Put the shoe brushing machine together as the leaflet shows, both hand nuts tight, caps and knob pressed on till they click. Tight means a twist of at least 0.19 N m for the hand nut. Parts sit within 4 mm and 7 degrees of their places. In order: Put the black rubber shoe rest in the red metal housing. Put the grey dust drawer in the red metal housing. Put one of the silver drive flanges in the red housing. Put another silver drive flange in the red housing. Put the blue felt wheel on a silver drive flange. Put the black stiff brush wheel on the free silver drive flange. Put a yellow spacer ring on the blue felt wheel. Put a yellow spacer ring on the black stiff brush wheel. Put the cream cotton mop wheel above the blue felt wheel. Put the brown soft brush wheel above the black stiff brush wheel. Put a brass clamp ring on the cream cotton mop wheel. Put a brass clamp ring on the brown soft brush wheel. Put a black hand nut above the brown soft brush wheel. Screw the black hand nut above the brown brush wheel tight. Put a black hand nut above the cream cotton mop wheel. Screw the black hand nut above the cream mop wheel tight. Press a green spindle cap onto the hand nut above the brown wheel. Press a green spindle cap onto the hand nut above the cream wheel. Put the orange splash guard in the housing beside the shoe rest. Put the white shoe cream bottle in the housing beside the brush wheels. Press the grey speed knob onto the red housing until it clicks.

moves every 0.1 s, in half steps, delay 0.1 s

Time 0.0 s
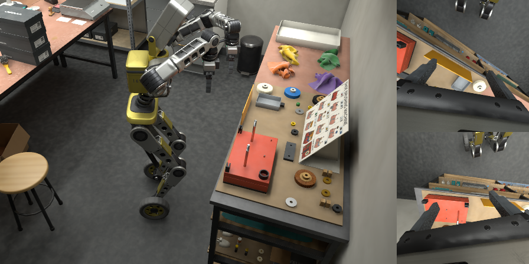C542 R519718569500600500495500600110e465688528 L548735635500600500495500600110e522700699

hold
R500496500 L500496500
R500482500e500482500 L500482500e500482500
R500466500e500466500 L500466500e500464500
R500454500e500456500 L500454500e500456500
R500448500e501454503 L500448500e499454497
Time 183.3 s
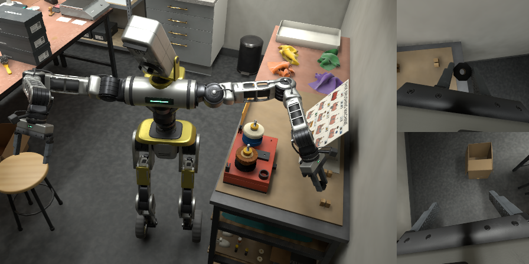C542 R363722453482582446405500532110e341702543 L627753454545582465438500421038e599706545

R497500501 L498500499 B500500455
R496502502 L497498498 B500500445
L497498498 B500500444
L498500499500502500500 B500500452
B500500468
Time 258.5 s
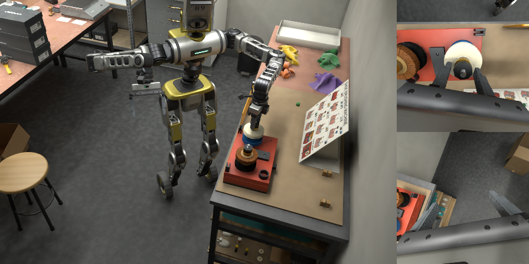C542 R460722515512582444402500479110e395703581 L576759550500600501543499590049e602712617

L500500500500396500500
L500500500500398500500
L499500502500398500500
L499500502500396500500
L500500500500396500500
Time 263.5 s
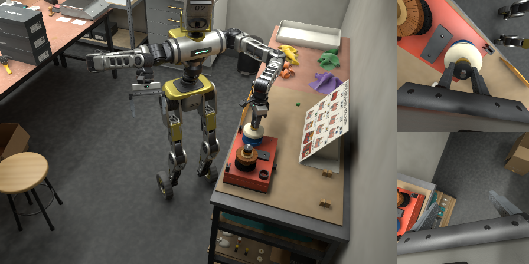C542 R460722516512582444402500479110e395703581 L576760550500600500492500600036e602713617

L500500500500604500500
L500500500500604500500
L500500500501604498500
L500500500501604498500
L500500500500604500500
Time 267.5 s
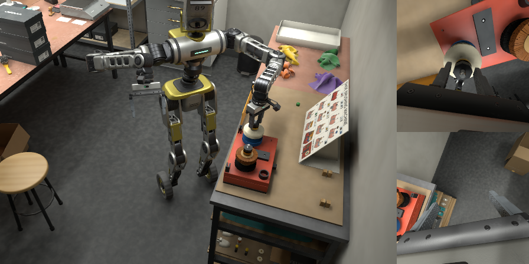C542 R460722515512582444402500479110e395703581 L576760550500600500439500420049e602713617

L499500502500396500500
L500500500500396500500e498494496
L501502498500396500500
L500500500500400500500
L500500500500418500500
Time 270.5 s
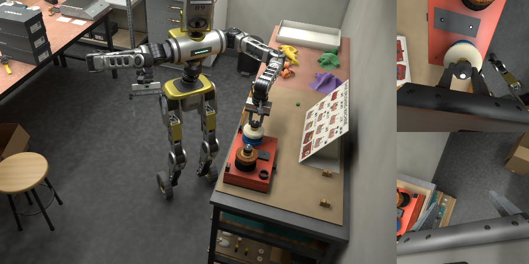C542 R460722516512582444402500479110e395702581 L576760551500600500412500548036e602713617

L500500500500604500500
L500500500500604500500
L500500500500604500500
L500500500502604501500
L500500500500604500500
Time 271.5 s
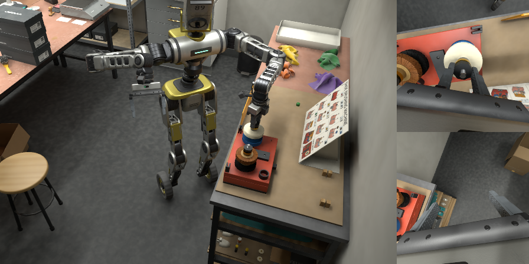C542 R460722516512582444402500479110e395702581 L576760550500600500573500568036e602713617

L500500500500534500500
hold
L499500502
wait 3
L499500502500506500515
hold
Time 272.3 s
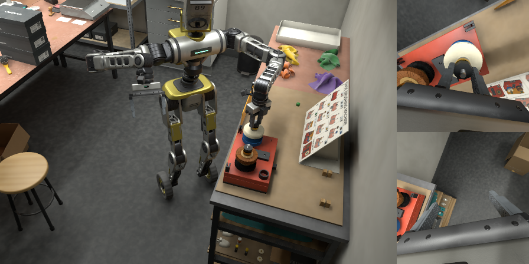C542 R460722515512582444402500479110e395702581 L576760550500600500581500559036e602712617

hold
hold
L500486500
L500458500
L508442506502494501500
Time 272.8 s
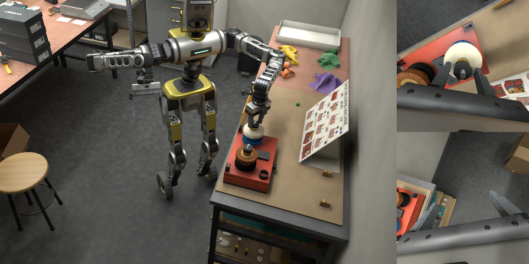C542 R460722515512582444402500479110e395702581 L576758551500600500582500557051e602710617

L522444520502482504500
L539456532502470504496
L549470541503462507500
L551478545504456508497
L551482545504456508500
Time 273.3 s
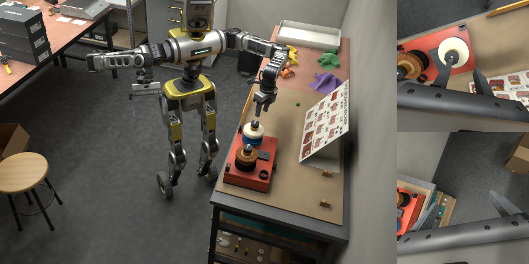C542 R460722515512582444402500479110e395702581 L585746558496600501566502575045e610707626

L553482544503458507497
L553482544503458507500
L554482545504456508500
L553482544504456508500
L553480544503456507495
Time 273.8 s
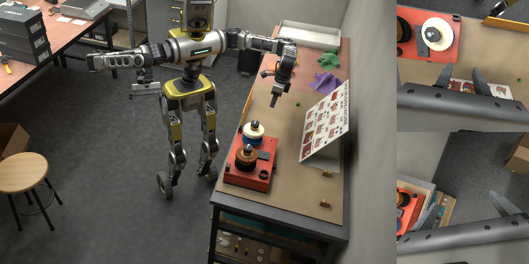C542 R460722515512582444402500479110e395702581 L599741570488599501529502596042e619707639

L553480544503458507500
L556484546502458508497
L556486546502456508500
L557488547500456507500
L557490547500458507500
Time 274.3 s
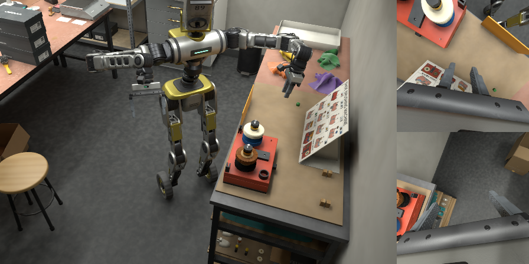C542 R460722515512582444402500479110e395702581 L614736583481598496488502599034e625707654

L559492548498458506500
L562494550497458505500
L564496552497456505500
L564498552497456505500
L566498553494458505500
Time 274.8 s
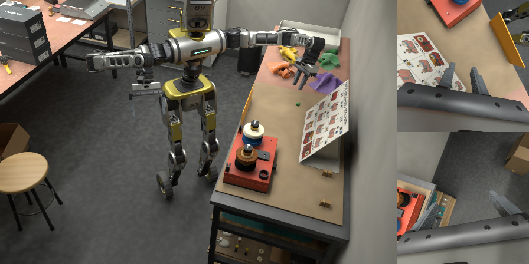C542 R460722516512582444402500479110e395702581 L629734595480597486452502588034e628709668

L566498553492458504500
L566500553495456504500
L566500553495456504500
L567498554494458505500
L567498554494458505500
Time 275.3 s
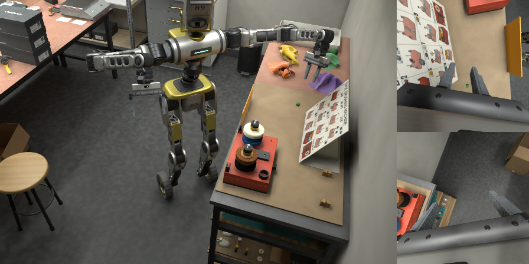C542 R460722515512582444402500479110e395702581 L648734609484595473421504561034e628711684

L567500554495456504500
L566502553495456504500
L565508550493458503500
L563518546493458503500
L561530542493456503500
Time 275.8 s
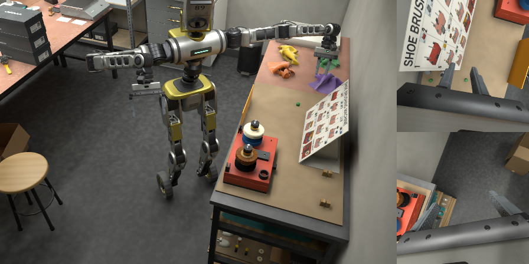C542 R460722515512582444402500479110e395702581 L668735625494592461402502520034e625712696

L559540538493456500500
L557552534494456498500
L554566528494458498500
L552576524492458497500
L551580525492456494500
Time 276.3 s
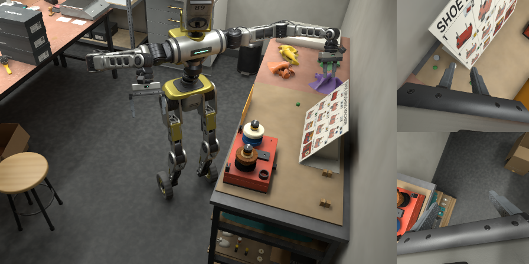C542 R460722516512582444402500479110e395702581 L682747634509590457401502483034e623714703

L549582524492456494500
L549582524493456495500
L549582524493456495500
L549584524493458495500
L549584524493458495500
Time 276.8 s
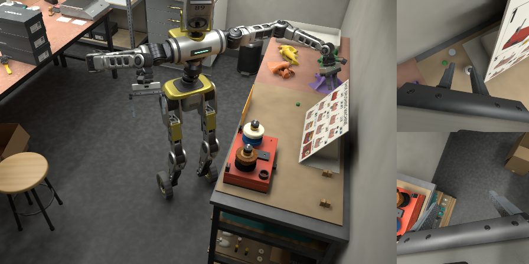C542 R460722515512582444402500479110e395702581 L696769640531586459417503444034e622715706

L547582523493458495500
L541572521493462495500
L533558516495470497500
L522538510497480498500
L509516504
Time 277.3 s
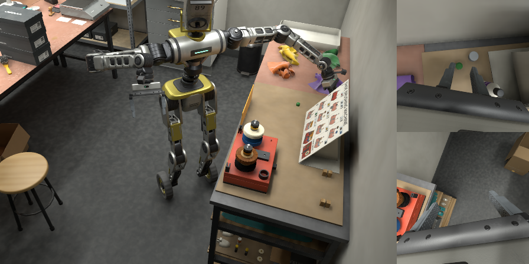C542 R460722516512582444402500479110e395702581 L708791647547582468444501417034e625720698

hold
hold
hold
hold
L505518496
L507538493497498501500
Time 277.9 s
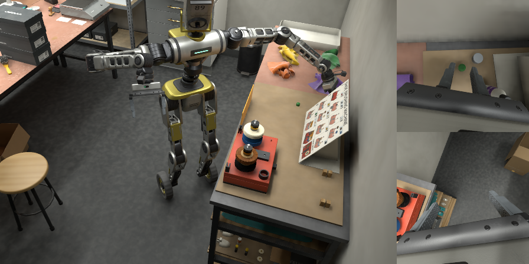C542 R460722516512582444402500479110e395702581 L709792647548582469445501416034e625721697

L508542491
L509534494500500500500
L509528494
L508526496
L504516498
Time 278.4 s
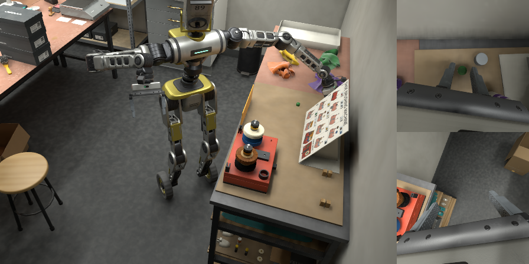C542 R460722516512582444402500479110e395702581 L711802645548582469446500416034e626726690

hold
hold
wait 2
L501500498
hold
hold
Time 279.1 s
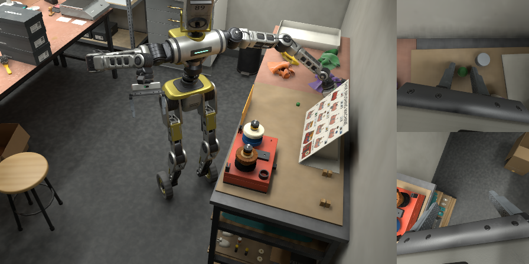C542 R460722516512582444402500479110e395702581 L712803645548582469446500416034e626727689

hold
L500500500500500500466
hold
hold
hold
L498484499
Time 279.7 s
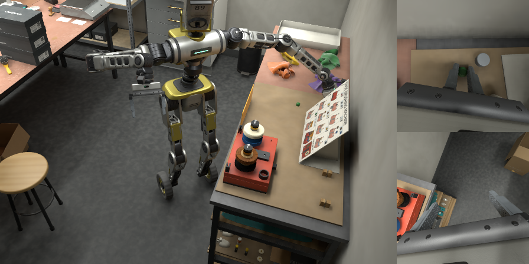C542 R460722515512582444402500479110e395702581 L712803645548582469446500416020e626727689

L497458498
L482436497500502500500
L459424489500506500500
L442420482498508499500
L434418479498510499500
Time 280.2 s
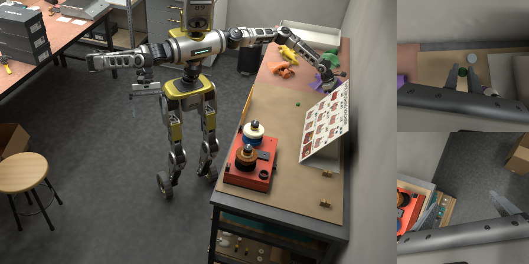C542 R460722515512582444402500479110e395702581 L706788643548582467443500418020e625720698

L432420479500510500500
L432420479500510500500
L433422478499510502500
L433422478497510501500
L433420478498510499500
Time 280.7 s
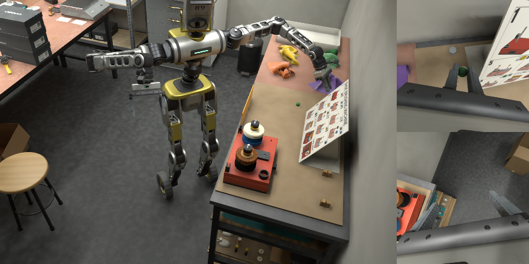C542 R460722515512582444402500479110e395702581 L687766637546581462436500423020e618712713

L432420479500512500500e484496523
L432422479499512502500e487502518
L431422477499510502500
L428428467500510500500
L425440458500510500500
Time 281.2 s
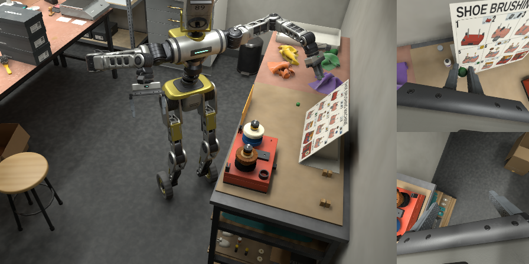C542 R460722516512582444402500479110e395702581 L669745632543580458430500429020e614711719

L422454444500510500500
L425470433499510502500
L426486424499508502500
L429498419500508500500
L430504418500508500500
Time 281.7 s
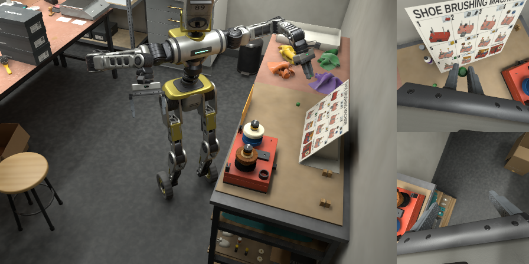C542 R460722516512582444402500479110e395702581 L646736613539580454424500435020e621712707

L432504419500506500500
L432506419500506500500
L430506418500508500500e525510408
L430504418500508500500e519504406
L432504419499506502500
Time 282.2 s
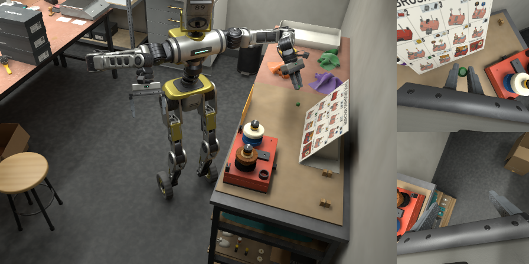C542 R460722516512582444402500479110e395702581 L627737590536580451420500441020e628715682

L433504417497506501500
L433504417498506499500
L432506419500508500500
L431508421500508500500
L431508421500510500500
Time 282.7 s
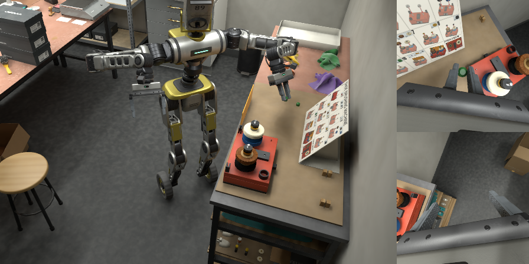C542 R460722515512582444402500479110e395702581 L610738570533580449416500445020e627717660

L431508421500512500500
L429512419500514500500
L429512419500514500500
L431512421502516501500
L431514421502516501500
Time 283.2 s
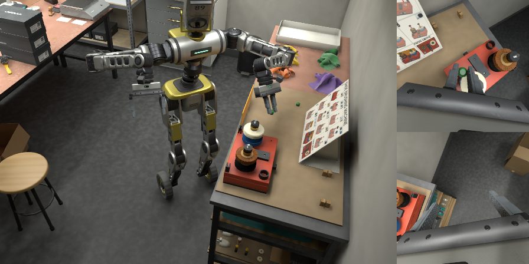C542 R460722515512582444402500479110e395702581 L589742546526580447410500457020e615718632

L429514419500516500500
L429514419500516500500
L431512421502516501500
L433512422501516503500
L438512431499516502500
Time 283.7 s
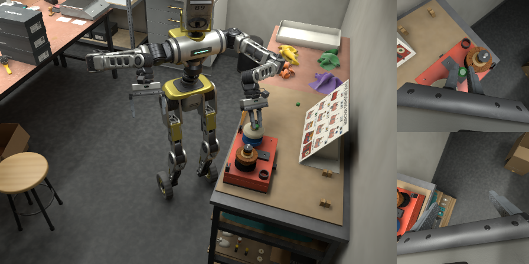C542 R460722515512582444402500479110e395702581 L570746524517582445404500470020e597718614

L453510445500512500500
L471506465500508500500
L489502485
hold
hold
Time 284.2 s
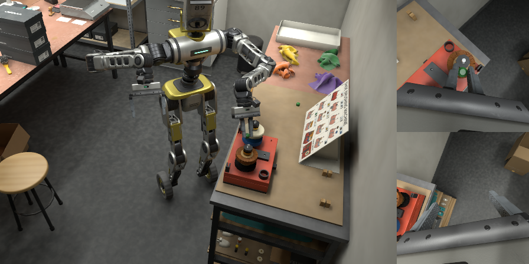C542 R460722515512582444402500479110e395702581 L562747516514582444403500477020e589717608

hold
L504500483
L506502467
L506502463
L506502467
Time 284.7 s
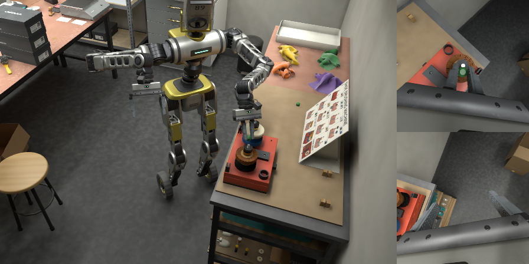C542 R460722515512582444402500479110e395702581 L563748511513582444403500477020e586717607

L505506482
L502510494
L501512498
L500512500
L500514500
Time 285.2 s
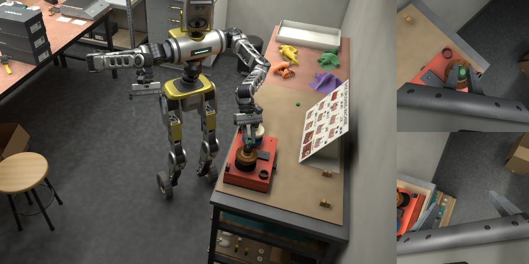C542 R460722515512582444402500479110e395702581 L564750508514582444403500477020e582717605

L500512500
hold
L500504500
hold
hold
hold
